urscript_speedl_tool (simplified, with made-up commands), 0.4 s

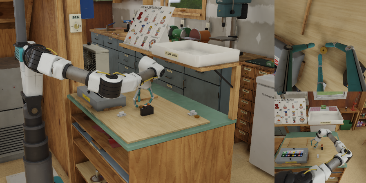R 13 650 1840, -12 91 40, 26 42 -87, 43, tips 0 -29 199, 23 14 199, -24 14 199. Base. Camera 1558, 0 30 95, 100 1 0

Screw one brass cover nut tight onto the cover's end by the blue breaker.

speedl(in_tool([0.000, 0.007, 0.004, 0.00, 0.00, 0.00]), a=5)
rq_move(208)
set_thumb([0.000, 0.018, -0.001])
set_index([-0.015, -0.009, -0.002])
set_middle([0.015, -0.007, -0.002])
set_base([0.000, 0.000, 0.000])
